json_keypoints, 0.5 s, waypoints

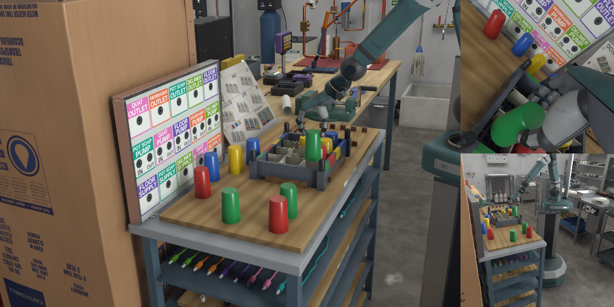R 215 -416 189, 0 0 -100, 32 -95 0, 39, tips 15 19 125, 24 73 125, 6 73 125. Base. Camera 1341 450 689, -62 -69 -37, -73 68 -5
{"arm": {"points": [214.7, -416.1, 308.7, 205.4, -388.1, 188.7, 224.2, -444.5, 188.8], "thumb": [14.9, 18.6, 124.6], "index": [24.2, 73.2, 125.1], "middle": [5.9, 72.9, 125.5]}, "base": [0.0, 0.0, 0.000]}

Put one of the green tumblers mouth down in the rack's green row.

{"arm": {"points": [213.9, -417.3, 264.2, 206.1, -396.2, 144.2, 221.5, -438.4, 144.2], "thumb": [16.9, 29.6, 122.6], "index": [23.2, 69.0, 124.5], "middle": [5.9, 67.1, 124.1]}, "base": [0.1, 0.0, 0.000]}
